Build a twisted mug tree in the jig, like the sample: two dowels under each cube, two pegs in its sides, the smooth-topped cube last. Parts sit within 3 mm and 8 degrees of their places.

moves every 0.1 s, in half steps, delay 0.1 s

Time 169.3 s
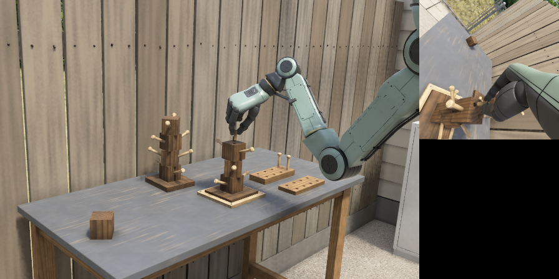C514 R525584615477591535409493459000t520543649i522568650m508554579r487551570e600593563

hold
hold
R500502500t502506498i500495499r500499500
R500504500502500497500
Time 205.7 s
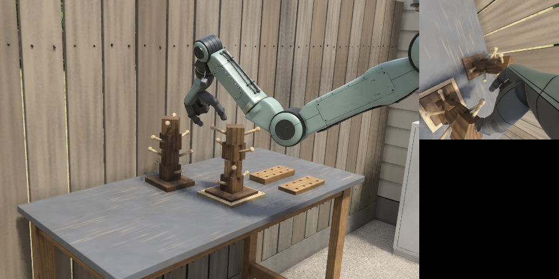C514 R504575618552582526422533552050t519509649i519603650m508552589r487548579e560567557

R512494507499524525500
R512494507498524527500
R515494507498524527500
R517494506499526525500
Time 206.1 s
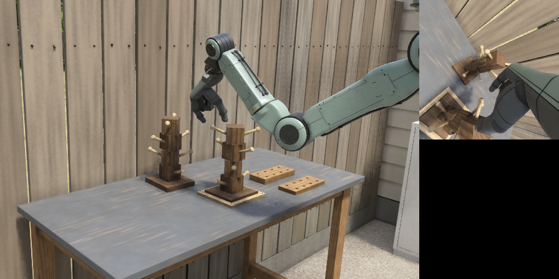C514 R506574618538591516428518567050t519509649i519603650m508552589r487548579e564570558

R517494506497526524500
R518494504497526524500
R521494504499526525500
R522494502498524527500
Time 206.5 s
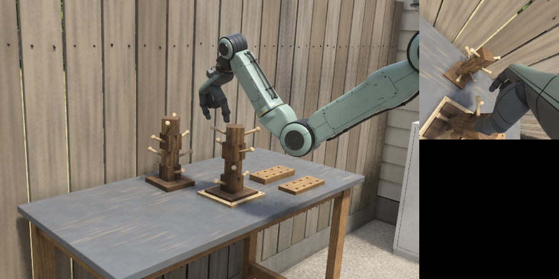C514 R510573619521597508440507580050t519509649i519603650m508552589r487548579e568575559

R522492502496524526500
R522492502497526524500
R522494499497526524500
R523496498497526524500
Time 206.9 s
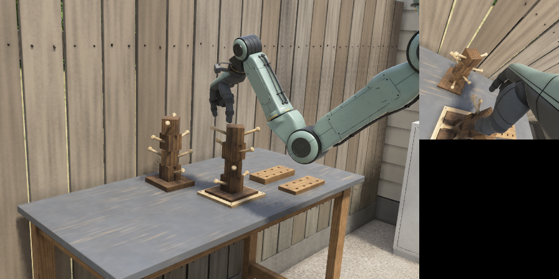C514 R514572619502600504456498590050t519509649i519603650m508552589r487548579e574580559

R527496498494526525500
R529498499494526525500
R528504501494526522500
R529510502494526522500
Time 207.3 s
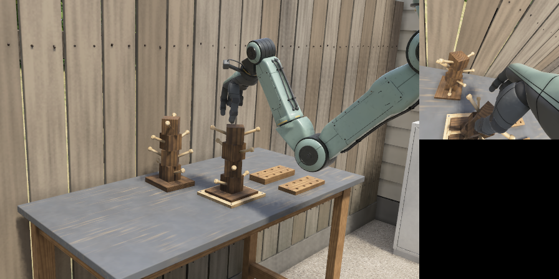C514 R519571619483599502476494597050t519509649i519603650m508552589r487548579e580585558

R531516503492526521500
R532518506490526520500
R525520506492520516500
R518522504495514508500
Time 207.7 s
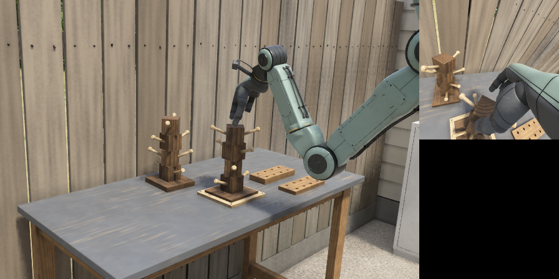C514 R525575620468595500496499600050t519509649i519603650m508552589r487548579e586590556

R509514501498508503500
hold
hold
hold
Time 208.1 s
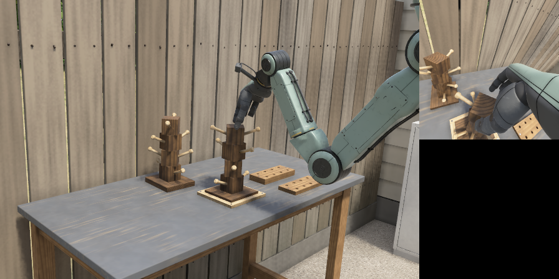C514 R526577620465594500501500600050t519509649i519603650m508552589r487548579e590593554

R499508502
R499518502t500504500i500496500
R500522500
R500522500500498500500i500496500
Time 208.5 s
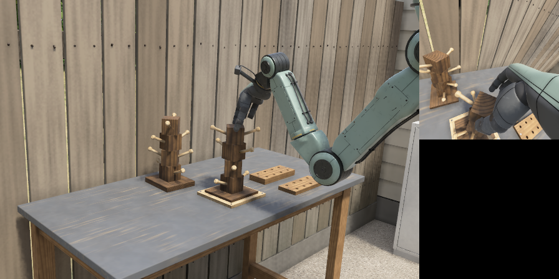C514 R526579620465594500501500600047t519510649i519601650m508552589r487548579e590594554

R500518500t500503500i500496500
R500512500t500503500i500496500
R500506500t500503500i500495500
Rt500503500i500495500
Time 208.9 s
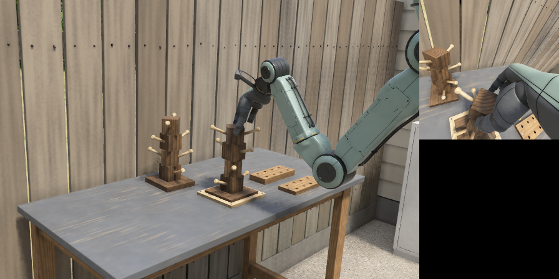C514 R526583620465594500500500600041t519514649i520596650m508552589r487548579e592595552

Rt500504500i500495500
Ri500494500
Rt500499500i500494500
Rt501503499
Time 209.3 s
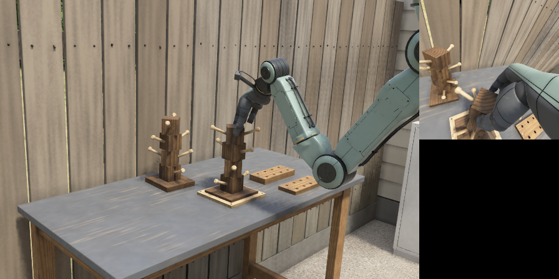C514 R526583620465594500500500600036t519517649i519591650m508552589r487548579e592595552

Rt501512498i501490498m500500497r500500497
Rt501520497i502484496m500500496r500500496
Rt501520497i502482496m500500496
Rt501521497i503480496m500500496r500500497
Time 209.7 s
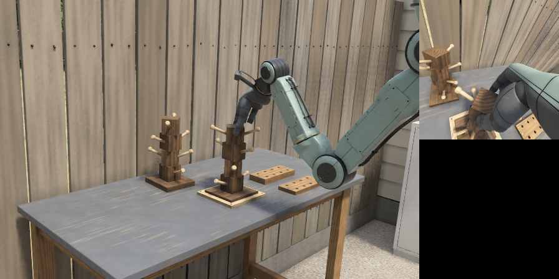C514 R526583620465594500500500600034t519518648i519589650m508552586r487548576e592595552

Rm500500496r500500497
Rm500500496r500500497
R498498499m500500496r500501497
Rm500500496r500501497
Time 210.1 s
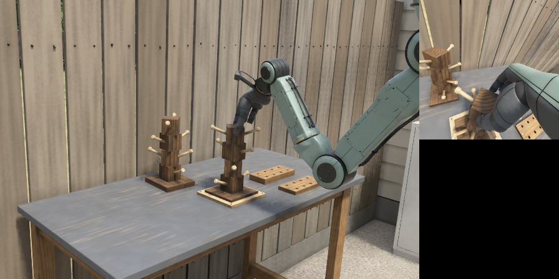C514 R526583620465594500500500600034t519518648i520589650m508552581r487548572e592595552

R497500501
Rm500501497r500501497
hold
hold
